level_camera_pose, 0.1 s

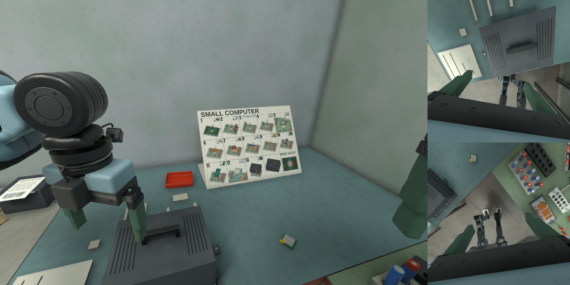R 236 128 107, 0 100 0, 98 0 -20, 110. L -178 249 220, 0 100 0, 98 0 -20, 110. Base. Head 11 23. Camera 444, 0 40 92, 100 0 0
R559532277500600500598500480110 L455562305500600500598500480110 B500500500 E500500

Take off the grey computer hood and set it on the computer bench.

R559532276 L456562305500600500598500480110 B541505456
